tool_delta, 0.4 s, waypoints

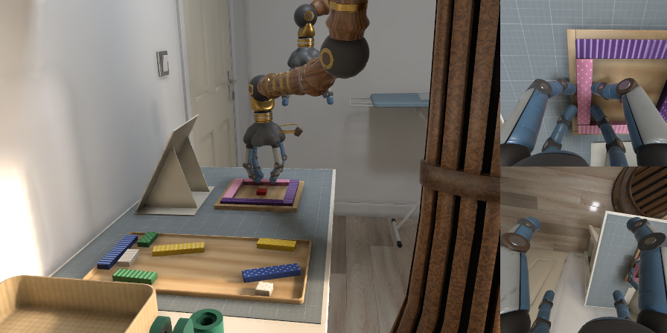R 195 243 1654, 0 100 0, -74 0 -67, 195, tips 0 -110 179, 109 0 179, 0 109 179, -109 0 179. L 34 453 1395, 2 100 -2, 56 -3 -83, 46, tips 0 33 179, 33 0 179, 0 -33 179, -33 0 178. Base. Camera 490, -1 29 96, 100 4 0

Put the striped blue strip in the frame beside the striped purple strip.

R500500500500500500500t500500500m500500500 L474519464500500510498t500500499i501500501m500501500r501500500 B500500500
